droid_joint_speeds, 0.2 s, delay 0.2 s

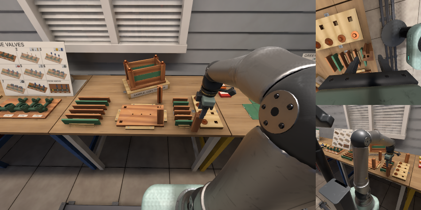R joints 10 1 0 117 0 62 -91, 414 -64 1002, 0 0 -100, -99 15 0, 58. Torso joints 432. Base. Camera 14 151 1446, 71 1 -71, 1 -100 0

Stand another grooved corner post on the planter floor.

[0.00, 0.10, 0.00, 0.16, 0.00, -0.27, 0.02, 0.48, 0.000, 0.000, 0.000, 0.00]
